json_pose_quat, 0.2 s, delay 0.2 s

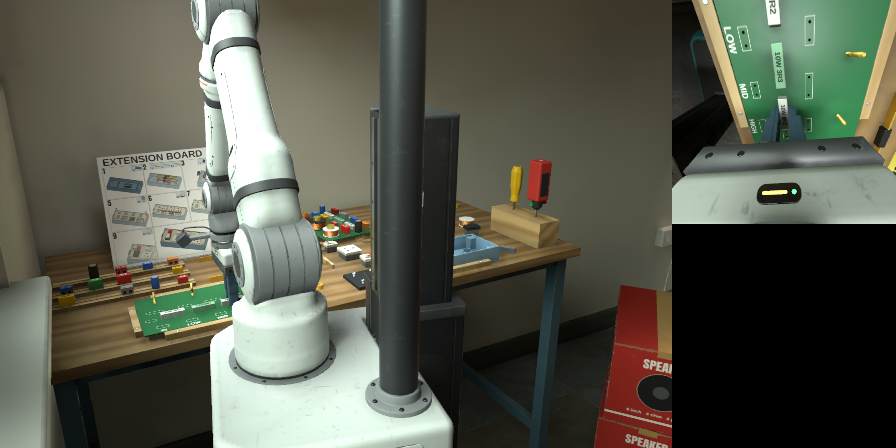R 123 -346 28, 0 1 -100, 22 -98 -1, 11. Base. Camera 142 766 544, -21 -93 -31, -97 23 -2
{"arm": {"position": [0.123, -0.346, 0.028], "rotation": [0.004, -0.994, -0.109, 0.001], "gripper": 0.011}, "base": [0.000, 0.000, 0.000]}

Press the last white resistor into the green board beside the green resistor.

{"arm": {"gripper": 0.026}}
